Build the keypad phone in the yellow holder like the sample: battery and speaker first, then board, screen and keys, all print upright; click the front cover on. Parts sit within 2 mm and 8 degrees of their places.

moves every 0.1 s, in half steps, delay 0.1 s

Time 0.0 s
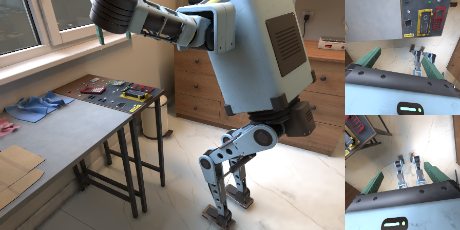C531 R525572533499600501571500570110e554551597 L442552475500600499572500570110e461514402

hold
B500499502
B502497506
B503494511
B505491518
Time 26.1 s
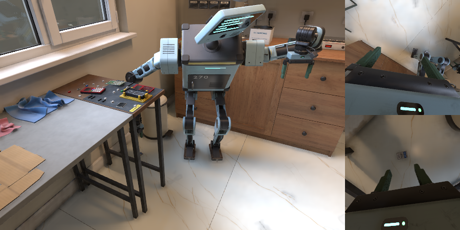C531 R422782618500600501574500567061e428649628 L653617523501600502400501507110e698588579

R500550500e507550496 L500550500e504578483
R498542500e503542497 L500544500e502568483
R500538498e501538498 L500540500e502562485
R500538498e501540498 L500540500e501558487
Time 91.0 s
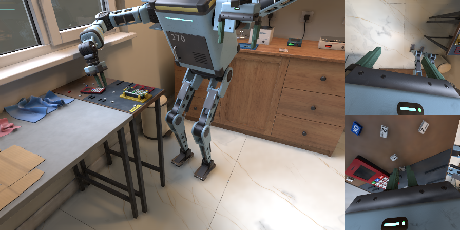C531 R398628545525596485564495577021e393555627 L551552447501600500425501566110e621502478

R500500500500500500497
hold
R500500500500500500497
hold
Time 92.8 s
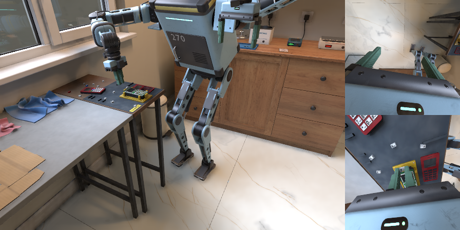C531 R431615521510599494554500584013e393551598 L551552447501600500425501566110e621502478

R595502433507490513500e548500377
R579506443504492509500
R559512456501494506500
R533520477501496504500
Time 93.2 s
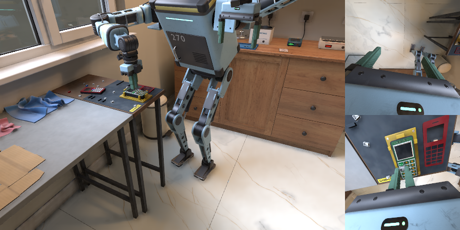C531 R450616508501600499549500587013e402551572 L551552447501600500425501566110e621502478

R512520491
R501516498
R500510500
R500506500
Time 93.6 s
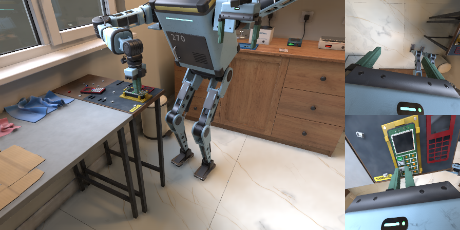C531 R452619506500600500548501588013e406553567 L551552447501600500425501566110e621502478

hold
hold
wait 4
R499502502500500498500
R499504502499500494500
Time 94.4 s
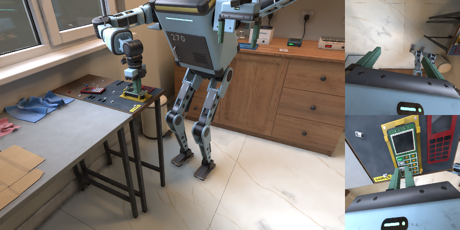C531 R452620506500600499548501588013e406553567 L551552447501600500425501566110e621502478

R500506500
R500508500
hold
hold
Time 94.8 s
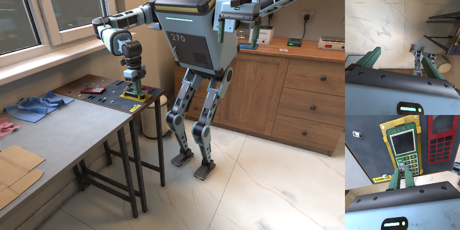C531 R452621506502600499548500588013e405555568 L551552447501600500425501566110e621502478

hold
R500500500500502500504
hold
R500500500500500500500
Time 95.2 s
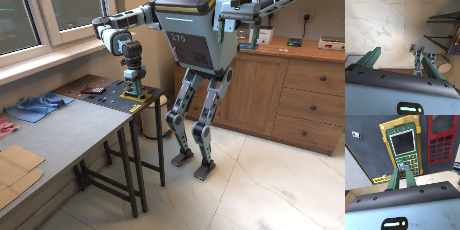C531 R452621506502600499549500587017e405555568 L551552447501600500425501566110e621502478

hold
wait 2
R498486500
R493472506500498500500
R472472528500492500500
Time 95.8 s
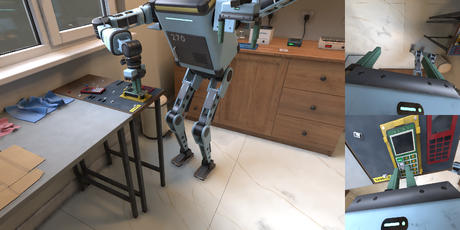C531 R452619506503600499548500588017e405554568 L551552447501600500425501566110e621502478

R450480554500486500504
R428488574500478500500
R417496587500472502500e456480604
R412500592500470502500
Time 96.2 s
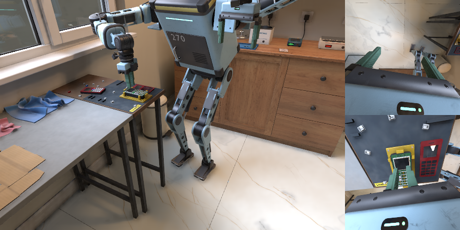C531 R440616519502600499537500593021e398551580 L551552447501600500425500566110e621502478

R412500592500468502500
R411500590500466502500
R413502590500464502500
R414510592500464502500
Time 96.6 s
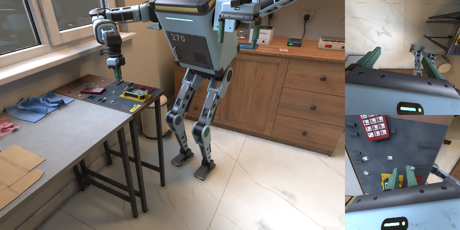C531 R421615538501600498513501599021e391548606 L551552447501600500425500566110e621502478

R414518592502466501500e508494607
R415524589502468501500e514494599
R418528584500472500500e519494592
R430528573500478500500
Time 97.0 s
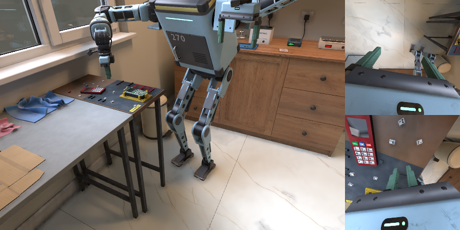C531 R403620557500600499488501599021e393547630 L551552447501600500425500566110e621502478

R446522557500484502500
R466518535500490502500
R482518519
R491514506
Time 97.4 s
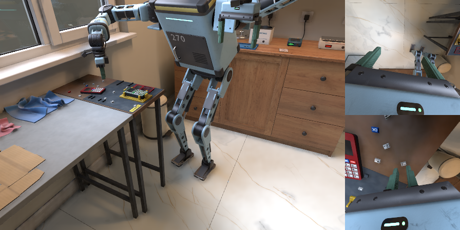C531 R393624568500600499478501598021e396547642 L551552447501600500425501566110e621502478

R496508501
R500504500
hold
hold
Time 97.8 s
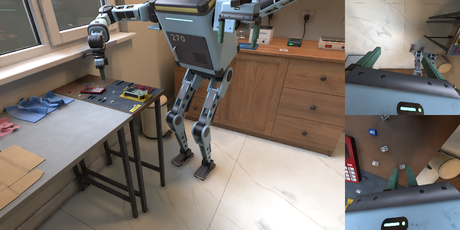C531 R392626568500600499478501598021e396547642 L551552447501600500425501566110e621502478

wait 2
R500508500500498500500
R500514500
R500514500
R500510500
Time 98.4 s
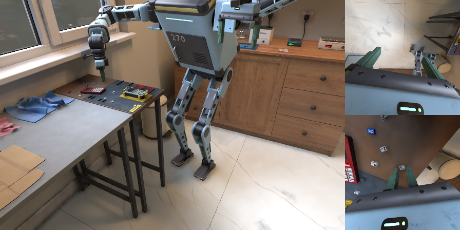C531 R392628568500600499477501597021e396548642 L551552447501600500425501566110e621502478

hold
R500502500
R500500500500500500497
hold
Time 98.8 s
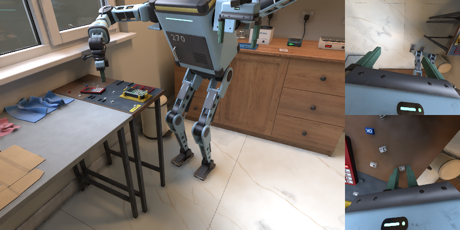C531 R392629568500600499478501597020e396548642 L551552447501600500425501566110e621502478

R500500500500500500497
hold
R500500500500500500497
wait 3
R501486498
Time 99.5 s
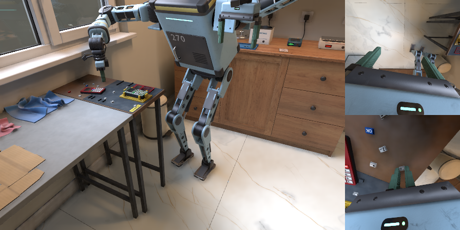C531 R392629569500600499478501597013e396548642 L551552447501600500425501566110e621502478

R504474493
R523464476500506500500
R545462456502512500500
R562460435500518500500
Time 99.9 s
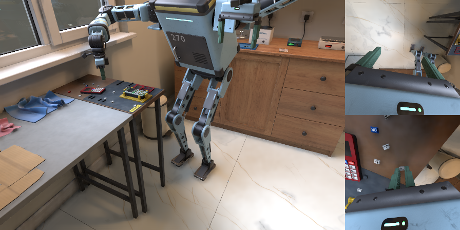C531 R394624566500600499479501598013e396547641 L551552447501600500425501566110e621502478

R574462424500522500500e480490420
R581468418500526500500
R581476418500530500500
R584488417500530500500
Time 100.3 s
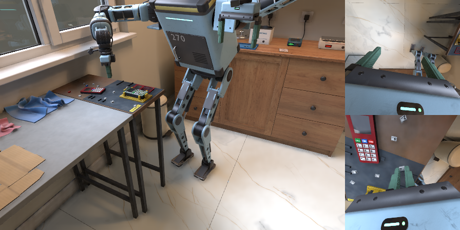C531 R409616551499600499495501600013e392546625 L551552447501600500425501566110e621502478

R584496415500530500500e501508386
R583500413500532500500e508506385
R584500415500532498500e519506384
R584500415500530498500
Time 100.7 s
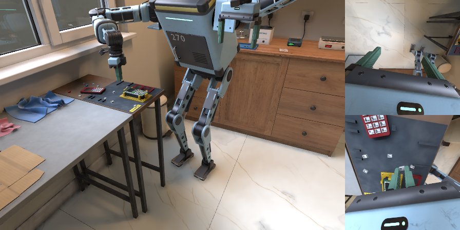C531 R427615533499600500518500598013e392547601 L551552447501600500425501566110e621502478

R584500415498530500500
R584500415498528500500
R579502421500524500500
R563508437500516500500
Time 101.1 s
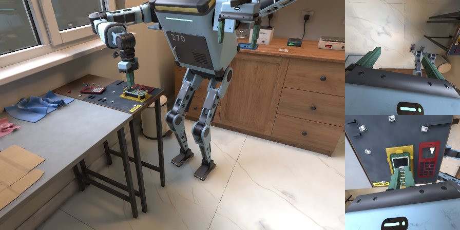C531 R445615515500600500539500592013e399550577 L551552447501600500425501566110e621502478

R545514456498510500500
R523520478498506500500
R508520492498504499500
R500516498
